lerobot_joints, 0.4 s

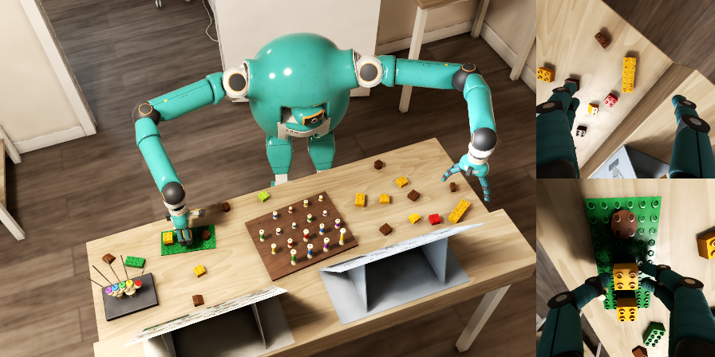R joints 74 91 -60 95 92 -75 19, 493 -453 801, 2 -2 -100, 100 7 2, 41, tips 0 -29 145, 12 29 146, -12 29 146. L joints 62 94 -30 89 -86 95 60, 483 498 909, 0 0 -100, 70 71 1, 126, tips 0 75 145, 12 -74 147, -12 -74 147. Torso joints 398. Base. Camera 1487 -147 2362, -61 0 -79, 8 100 -6
{"right_j1.pos": 73.9, "right_j2.pos": 91.2, "right_j3.pos": -60.2, "right_j4.pos": 94.5, "right_j5.pos": 92.2, "right_j6.pos": -74.9, "right_j7.pos": 19.0, "right_grip.pos": 33, "right_thumb_x.pos": 0.0, "right_thumb_y.pos": -29.3, "right_thumb_z.pos": 144.7, "right_index_x.pos": 11.5, "right_index_y.pos": 29.0, "right_index_z.pos": 146.1, "right_middle_x.pos": -11.5, "right_middle_y.pos": 28.9, "right_middle_z.pos": 146.2, "left_j1.pos": 62.0, "left_j2.pos": 93.8, "left_j3.pos": -30.0, "left_j4.pos": 88.7, "left_j5.pos": -85.8, "left_j6.pos": 94.8, "left_j7.pos": 59.8, "left_grip.pos": 100, "left_thumb_x.pos": 0.0, "left_thumb_y.pos": 75.1, "left_thumb_z.pos": 145.4, "left_index_x.pos": 11.5, "left_index_y.pos": -74.1, "left_index_z.pos": 146.5, "left_middle_x.pos": -11.5, "left_middle_y.pos": -74.1, "left_middle_z.pos": 146.5, "t1.pos": 397.7, "forward.pos": 0.0, "left.pos": 0.0, "turn_left.pos": 0.0}

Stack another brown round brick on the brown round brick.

{"right_j1.pos": 74.9, "right_j2.pos": 93.9, "right_j3.pos": -58.7, "right_j4.pos": 99.2, "right_j5.pos": 93.5, "right_j6.pos": -77.0, "right_j7.pos": 20.6, "right_grip.pos": 40, "right_thumb_x.pos": 0.0, "right_thumb_y.pos": -34.7, "right_thumb_z.pos": 145.1, "right_index_x.pos": 11.5, "right_index_y.pos": 34.1, "right_index_z.pos": 146.1, "right_middle_x.pos": -11.5, "right_middle_y.pos": 33.8, "right_middle_z.pos": 146.2, "left_j1.pos": 61.9, "left_j2.pos": 93.8, "left_j3.pos": -30.1, "left_j4.pos": 88.7, "left_j5.pos": -85.7, "left_j6.pos": 94.7, "left_j7.pos": 59.8, "left_grip.pos": 100, "left_thumb_x.pos": 0.0, "left_thumb_y.pos": 75.1, "left_thumb_z.pos": 145.4, "left_index_x.pos": 11.5, "left_index_y.pos": -74.1, "left_index_z.pos": 146.5, "left_middle_x.pos": -11.5, "left_middle_y.pos": -74.1, "left_middle_z.pos": 146.5, "t1.pos": 397.8, "forward.pos": -0.1, "left.pos": -0.1, "turn_left.pos": 0.0}
